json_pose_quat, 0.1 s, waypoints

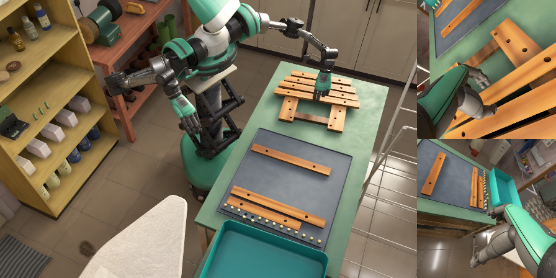R 346 -398 272, 0 0 -100, 100 0 0, 96, tips 15 -12 123, 21 106 124, 4 106 125, -12 107 122, -28 104 102. L 488 304 56, -11 19 -97, -49 84 22, 44, tips 15 -17 125, 23 -76 126, 6 -76 125, -10 -40 66, -21 -40 59. Base. Camera 1241 -985 1449, -51 38 -77, 66 75 -6
{"right": {"position": [0.346, -0.398, 0.272], "rotation": [0.001, -0.707, -0.707, 0.000], "gripper": 0.096, "thumb": [0.015, -0.012, 0.123], "index": [0.021, 0.106, 0.124], "middle": [0.004, 0.106, 0.125], "ring": [-0.012, 0.107, 0.122], "little": [-0.028, 0.104, 0.102]}, "left": {"position": [0.488, 0.304, 0.056], "rotation": [0.029, 0.259, -0.959, -0.108], "gripper": 0.044, "thumb": [0.015, -0.017, 0.125], "index": [0.023, -0.076, 0.126], "middle": [0.006, -0.076, 0.125], "ring": [-0.010, -0.040, 0.066], "little": [-0.021, -0.040, 0.059]}, "base": [0.000, 0.000, 0.000]}

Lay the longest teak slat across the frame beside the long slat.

{"right": {"position": [0.345, -0.398, 0.272], "ring": [-0.013, 0.107, 0.122]}, "left": {"position": [0.489, 0.303, 0.066], "rotation": [0.016, 0.260, -0.963, -0.066], "index": [0.024, -0.077, 0.126], "middle": [0.006, -0.077, 0.126]}}
